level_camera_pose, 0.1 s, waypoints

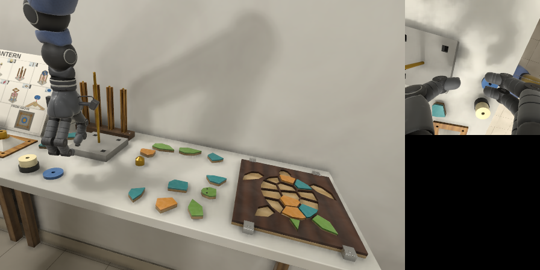R -347 349 612, 1 100 0, -1 0 -100, 45, tips 0 -35 159, 15 33 161, -15 33 160. Base. Camera 409, 5 39 92, 99 -11 0
R413587403501600500499500400045t500500500i500500500m500500500 B500500500

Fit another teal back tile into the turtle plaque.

R401587412500600500500500400044
